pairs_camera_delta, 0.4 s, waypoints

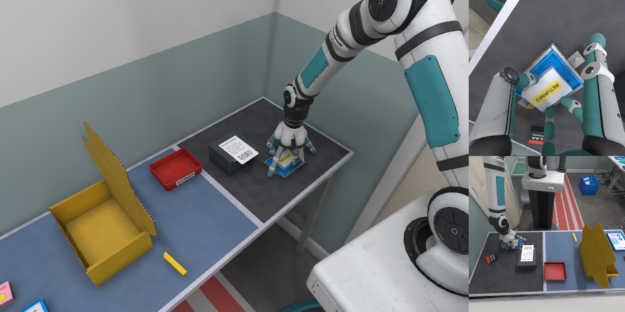R 176 2 1055, -3 70 71, -57 -60 56, 51, tips 0 -35 146, 97 -31 142, 17 27 145, -14 31 145, -100 -32 140. Base. Camera 1582, 3 -70 -71

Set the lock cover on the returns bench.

position x=-2 y=-1 z=-2 rotation rx=+0.3 ry=-6.6 rz=-7.0 grip=-15 thumb thumb_x=+0 thumb_y=+33 thumb_z=-19 index index_x=+3 index_y=-1 index_z=-2 middle middle_x=-9 middle_y=-24 middle_z=-12 ring ring_x=+4 ring_y=-30 ring_z=-13 little little_x=-1 little_y=+0 little_z=+0 | base forward=+0 left=+0 turn_left=+0.0
